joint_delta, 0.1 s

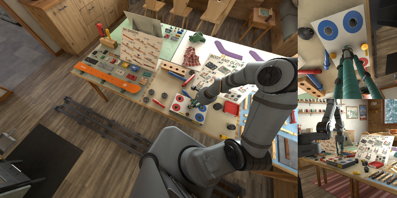R joints 38 -74 33 127 7 19 76, 426 104 109, 1 8 -100, -82 -57 -5, 38. Torso joints 814. Base. Camera -10 206 826, 35 25 -90, 58 -81 0

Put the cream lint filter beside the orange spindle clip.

R503481512495530488467486 B500500500
